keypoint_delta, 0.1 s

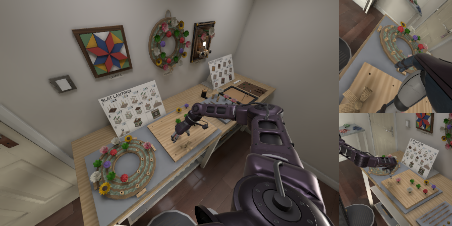R 67 571 381, -1 100 1, -91 0 -41, 81, tips 12 -11 103, 20 89 104, 5 89 105, -8 33 55, -18 33 50. Base. Head -26 44. Camera 710, 0 70 72, 100 0 0

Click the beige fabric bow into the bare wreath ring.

R525512503490500511514502487t500500500i500500500m500500500r500500500l500500500 B500500500 E500500
